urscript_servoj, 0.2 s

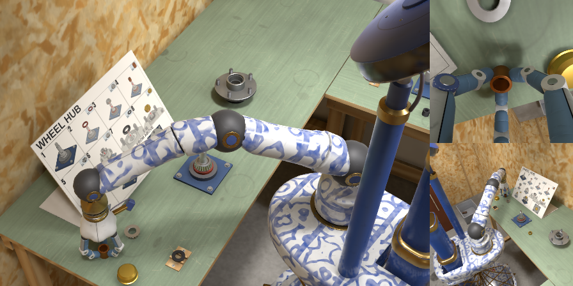R joints -44 59 20 52 -18 70 -77, 438 496 874, 0 1 -100, -74 67 0, 23, tips 0 -20 146, 17 10 146, -16 9 146. Torso joints 494. Base. Camera -353 988 2203, 45 -52 -73, -76 -65 0
servoj([-0.7672, 1.0323, 0.3519, 0.9138, -0.3165, 1.2282, -1.3451])
rq_move(214)
set_thumb([0.000, -0.020, 0.146])
set_index([0.017, 0.010, 0.146])
set_middle([-0.016, 0.009, 0.146])
set_torso([0.494])
set_base([0.000, 0.000, 0.0000])

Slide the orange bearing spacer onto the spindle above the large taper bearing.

servoj([-0.7420, 0.9556, 0.3589, 1.0247, -0.3151, 1.1476, -1.3345])
rq_move(241)
set_thumb([0.000, -0.013, 0.143])
set_index([0.007, 0.005, 0.141])
set_middle([-0.007, 0.004, 0.141])
